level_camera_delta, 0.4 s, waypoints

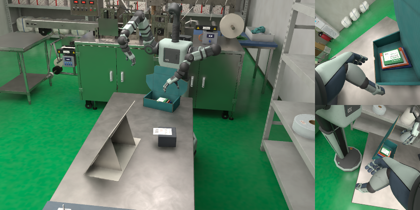R -198 728 2290, -17 84 51, 82 41 -39, 48, tips 13 9 104, 17 70 105, 3 70 105, -10 71 102. L 131 833 1993, 10 97 20, 98 -13 13, 81, tips 13 12 102, 18 -88 105, 3 -91 105, -11 -92 101. Base. Camera 1814, 1 44 90, 100 -3 0

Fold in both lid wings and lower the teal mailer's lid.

R563513453488553516501t500500500i500500500m500501500r500500500 L544454520496466489500t500500500i500497498m500500500r500500500 B500500500
